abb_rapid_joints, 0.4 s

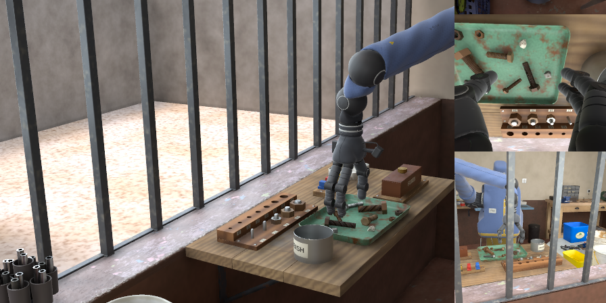R joints 123 8 -107 105 -70 27 82, 654 137 86, 2 0 -100, -26 97 0, 114, tips 0 -72 177, 15 65 178, -15 65 178. Torso joints 510. Base. Camera -480 1351 684, 78 -57 -27, -60 -80 -4
MoveAbsJ [122.6,8.0,-107.1,105.1,-69.5,26.8,82.2], vmax, fine, tool0;
g_MoveTo 114.3;
Set_thumb [0.0,-71.8,177.1];
Set_index [15.2,64.7,178.3];
Set_middle [-15.2,65.4,178.5];
Set_torso [510.3];
Set_base [0.0,0.0,0.0];

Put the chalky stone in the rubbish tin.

MoveAbsJ [121.1,11.7,-106.5,114.0,-68.7,23.5,87.9], vmax, fine, tool0;
g_MoveTo 85.5;
Set_thumb [0.0,-58.8,176.5];
Set_index [15.2,45.9,176.8];
Set_middle [-15.2,47.6,177.5];
Set_base [-0.1,-0.1,0.0];
